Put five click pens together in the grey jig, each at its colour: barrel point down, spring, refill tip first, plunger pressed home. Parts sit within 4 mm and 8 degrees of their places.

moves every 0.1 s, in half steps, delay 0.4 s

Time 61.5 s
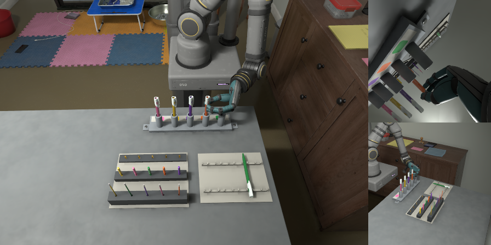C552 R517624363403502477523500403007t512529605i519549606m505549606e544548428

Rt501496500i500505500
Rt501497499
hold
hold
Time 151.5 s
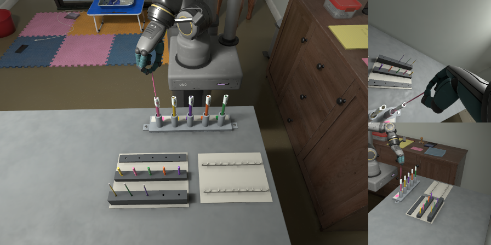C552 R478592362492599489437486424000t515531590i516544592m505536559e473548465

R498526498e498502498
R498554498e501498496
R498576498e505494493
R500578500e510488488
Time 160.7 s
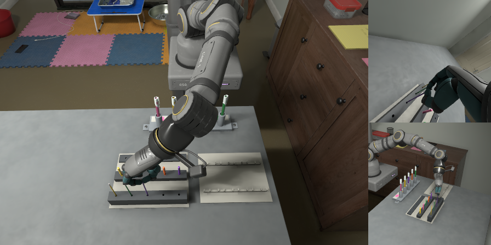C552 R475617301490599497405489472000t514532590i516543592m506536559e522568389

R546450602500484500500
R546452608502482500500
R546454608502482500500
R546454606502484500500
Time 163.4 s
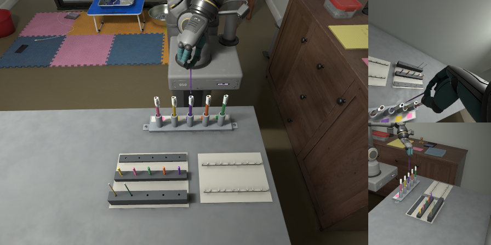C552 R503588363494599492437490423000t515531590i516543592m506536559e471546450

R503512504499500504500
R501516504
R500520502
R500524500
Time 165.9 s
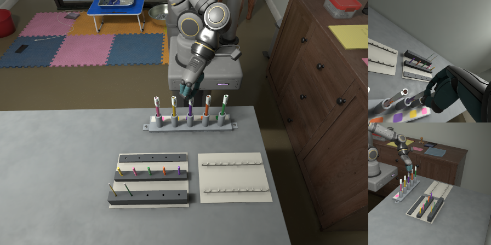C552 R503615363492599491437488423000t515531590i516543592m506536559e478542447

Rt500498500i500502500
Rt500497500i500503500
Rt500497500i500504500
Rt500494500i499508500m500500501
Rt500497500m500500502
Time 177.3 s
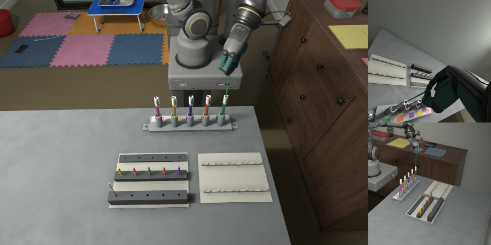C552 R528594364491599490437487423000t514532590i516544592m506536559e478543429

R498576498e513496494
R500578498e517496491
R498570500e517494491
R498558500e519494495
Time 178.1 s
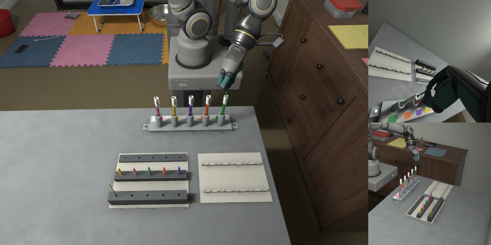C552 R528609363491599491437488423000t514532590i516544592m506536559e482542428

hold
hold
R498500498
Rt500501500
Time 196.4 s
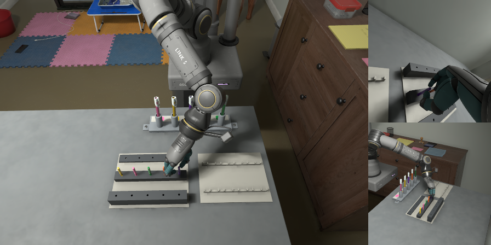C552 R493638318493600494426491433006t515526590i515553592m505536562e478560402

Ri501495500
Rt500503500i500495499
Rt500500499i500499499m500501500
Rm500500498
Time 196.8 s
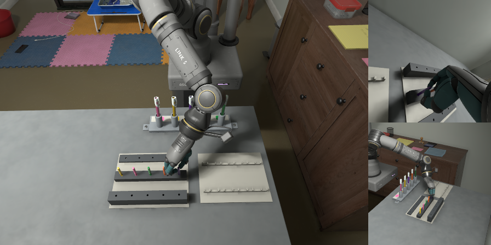C552 R493638318493600494426491433000t515530590i515548592m505536562e478560402

hold
Rt500502499i500497499m500500497
hold
Rm500500498
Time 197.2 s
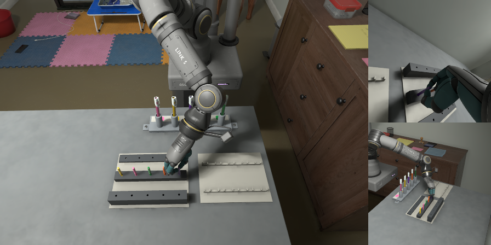C552 R493638318493600494426491433000t514530591i516546592m505536562e478560402

hold
hold
R500482500
R500462500
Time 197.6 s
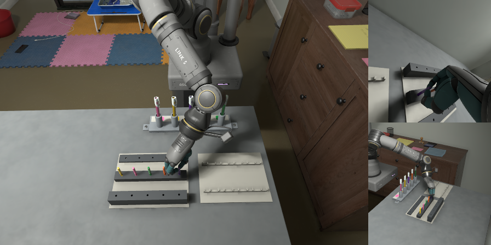C552 R493638318493600494426491433000t514530590i516545592m505536559e478560402

R500444500
R501436504
R503432518
R505430536500498500500
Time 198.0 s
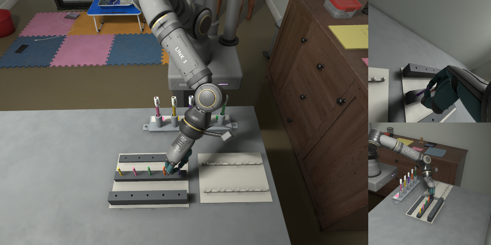C552 R494636318493600494426491433000t514530590i516545592m505536559e478560402

R511428561
R514426583500496500500
R518424596500494500500
R519426600502494502500e523446614
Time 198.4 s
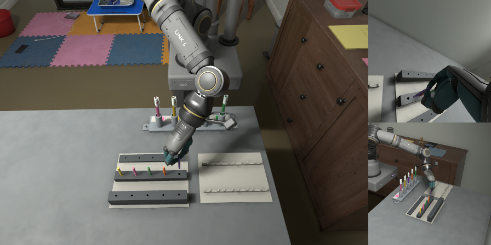C552 R494625320493600493426490433000t514530590i516545592m505536559e479555407

R519430600502494502500e495472606
R519432600502494500500e459502591
R517440603502490500500e433524581
R517454601502486500500e426538572
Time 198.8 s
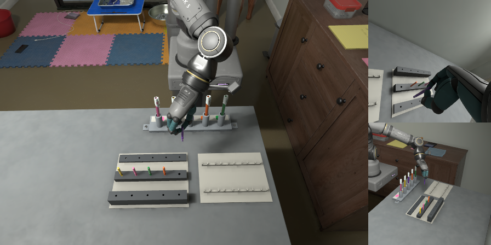C552 R497611335494599492428490431000t514530590i516545592m505536559e481544422

R512482583500486500500e439536554
R509506557500490500500e459528536
R505514532
R502510512502498500500
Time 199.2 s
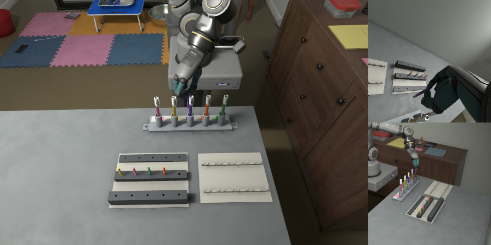C552 R500600353494600492432490427000t514530590i516545592m505536559e477542439

R500504502
hold
hold
hold
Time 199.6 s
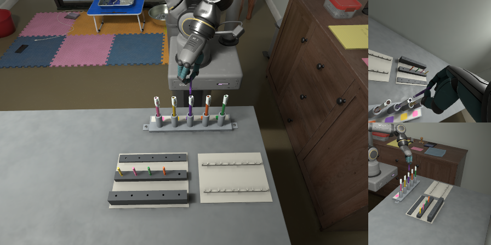C552 R502600363494599492436490424000t514530590i516545592m505536559e468548447

R502508502498500500500
R503514504
R503516504496500501500
R500512500
R498510498
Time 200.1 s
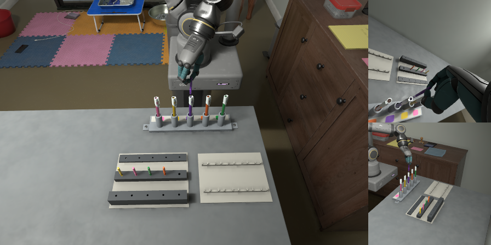C552 R502600363494600492437490423000t514530590i516545592m505536559e468548447

R495510497
R495510497
R498510498
R500512498
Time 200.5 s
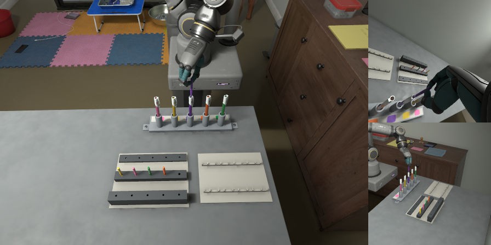C552 R503603364493599490437488424000t514530590i516545592m505536559e468548448

R500516500
hold
hold
hold
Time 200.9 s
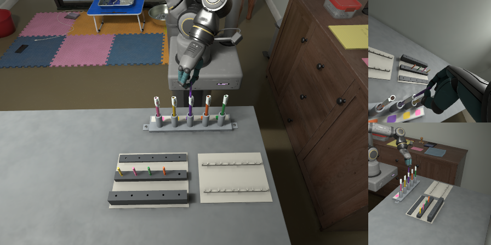C552 R502605364494599490436488424000t514530590i516545592m505536559e468548448

R500500498
hold
R500502498
R500518498e497502494
R500534500
R500540500
R500536500
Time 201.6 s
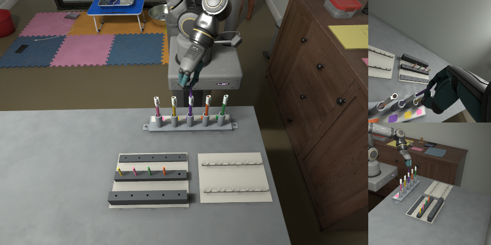C552 R502607364494599490437488424000t514530590i516545592m505536559e469547448

R498524500
R498516498
R500510498
R500508498
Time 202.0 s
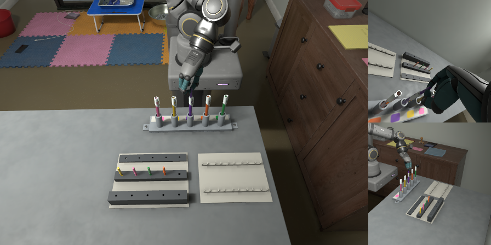C552 R502611364493599490437488424000t514530590i516545592m505536559e469547447

hold
hold
hold
Ri500499500
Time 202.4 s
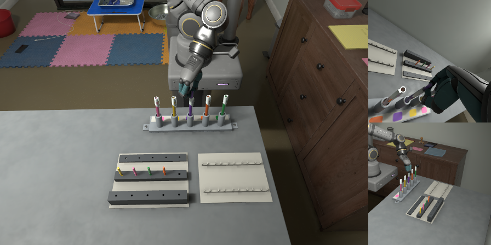C552 R502615364494599490437488424000t514532590i516544591m505536559e471546446

hold
hold
Ri500499500
R500500498t500499500i500501500
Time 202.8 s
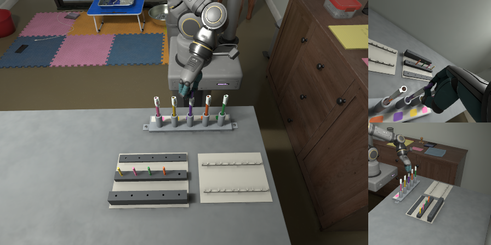C552 R502615364494599490437488424000t514532590i516544591m505536559e471546446

Rt500498500i500502500
Rt500497500i500503500
Rt500496500i499503500
Rt500493502i499507500m500500501
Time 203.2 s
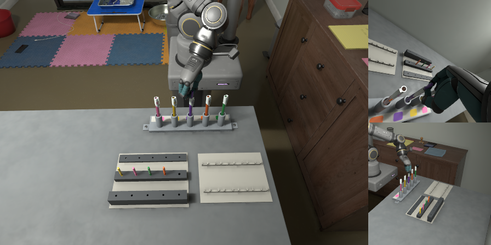C552 R502615364494599490437488424000t514532590i516544591m505536558e471546446

Rt500496501m500500502
Rt500498501i499505501
Rm500500502
Rm500500502
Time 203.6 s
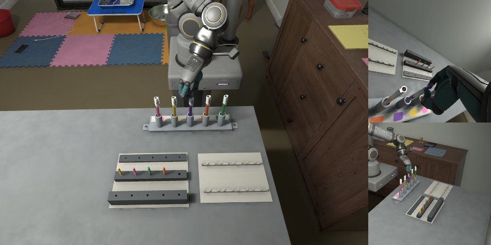C552 R502615364494599490437488424000t514528589i516547591m505536559e471546446

R500498500i500501500
R500496498502500500500
R501496496504500499500
R503496491
hold
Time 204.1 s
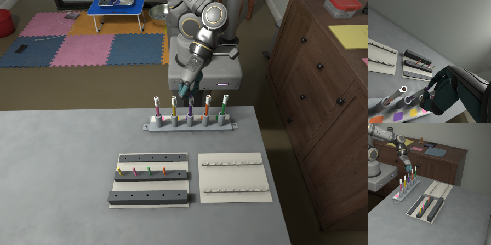C552 R502615364494599490437488424006t514525591i515552592m505536561e471546446

R501498496502500500500
hold
hold
R500502498
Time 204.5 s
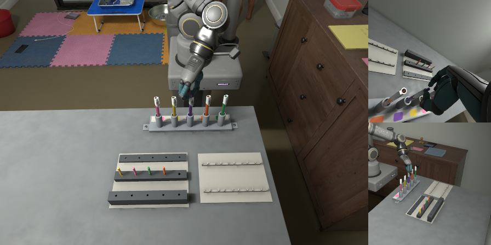C552 R503615363494599492437490423007t514525591i515553592m505536562e471545446

Rt500503500i500497500
R500502500t500505500i500495500
hold
Ri501495500
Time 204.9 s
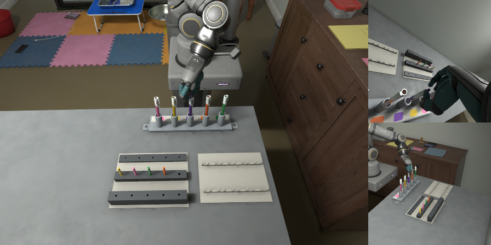C552 R503615363494600492437490423007t514525591i515553592m505536562e472545445

Rt501502500i501495500
Rt501502500i501495500
Rt500499499i500499499
Rt500500498i500499498m500500499
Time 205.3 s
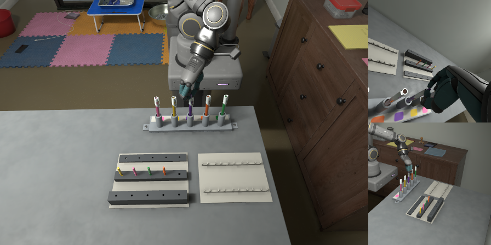C552 R503615363494600492437490423000t514530591i515549592m505536562e472545445

Rm500500498
R498500500t500503499i500497499
R496500503m500500498
R496502503
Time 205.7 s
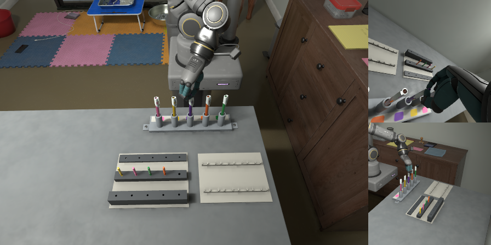C552 R503615363494600492437490423000t515530591i516546592m505536562e472545445

R498506500m500501498
hold
hold
hold
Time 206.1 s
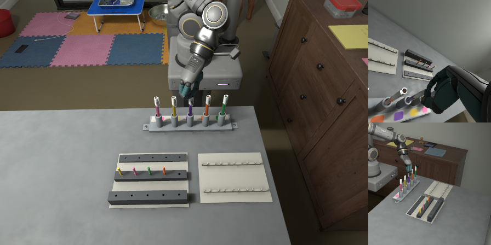C552 R502615364494600492436490423000t514530590i516545592m505536560e472545445

Rt500501500i500499500
Rt501500500i500499500
Rt500499500i500501500
Rt500498500i500502500
Rt500497500i500503500
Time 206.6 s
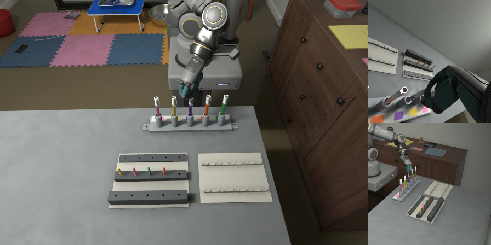C552 R502615364494600492437490423000t514530590i516545591m505537558e472545445

Rt500496500i500504500
Rt500494501i499505500
Rt499494501
Rt500498501i499503500m500500502
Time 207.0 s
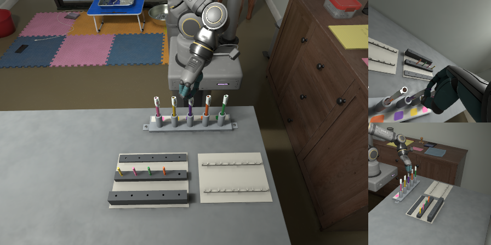C552 R502615364494600492437490423000t515530590i516546591m505537558e472545445

Rt500501500
Ri500501500
Rm500500502
R500496498e491504497
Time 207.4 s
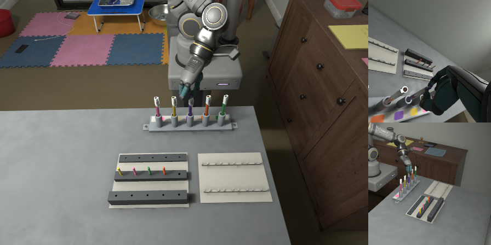C552 R502616364494600492437490423007t514525590i515551591m505537558e472545445

R499490496
R499488496m500500501
R499490496m500500501
R500494498
R500494498m500500501
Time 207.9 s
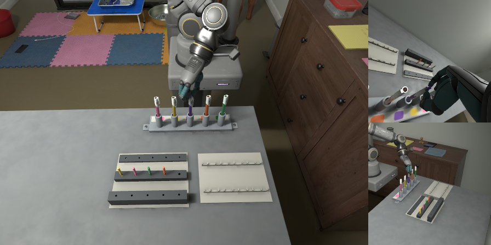C552 R502615364494600492437490423007t514525590i515553592m505537561e471546445

hold
hold
hold
R498502498
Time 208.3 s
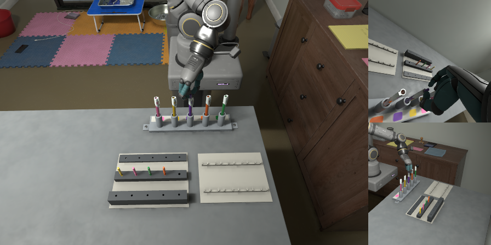C552 R502614363494600492437490423007t514526590i515553592m505537562e471546445

R497506496
hold
R499500496
R500496498
R500494498
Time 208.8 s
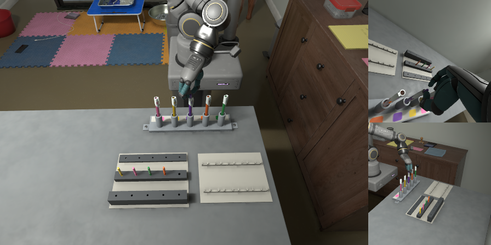C552 R502613363494600492437490423007t514526590i515553592m505537562e471546445

hold
hold
hold
Rt500502500i500497500
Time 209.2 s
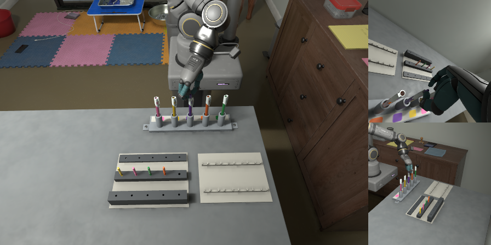C552 R502614363494600492437490423007t514526590i515553592m505537562e471546445

Rt500504500i500495500
hold
Rt500503500i500495500
Rt500503500i500495500
Ri500495500
Rt500503500i501495499
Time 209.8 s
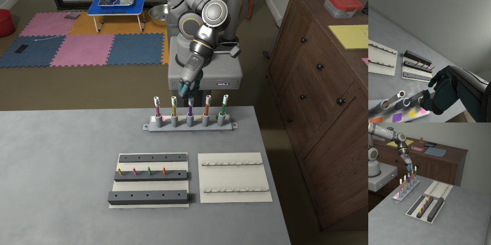C552 R502613363494600492437490423004t514527590i515551592m505537562e471546445

Rt500503500
Rt501501499i501498498
Rt501502498i501497498m500500497
hold
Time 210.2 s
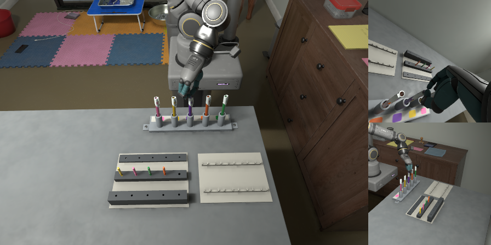C552 R502613363494600492437490423000t514530590i516545592m505537562e471546445

Rt500504498i500496498
Rm500500497
hold
hold
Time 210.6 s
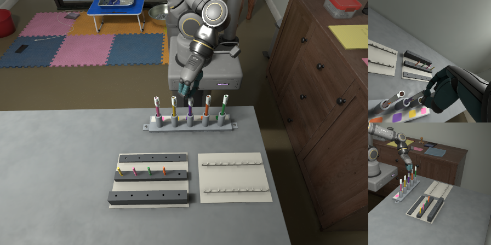C552 R502613363494600492437490423000t515530591i516545592m505537562e471546445

R500502500t500507497i501493496m500500498
R500506500t501509496i502492495m500500498
R500508500t501507497i502493496m500500497
R498508498
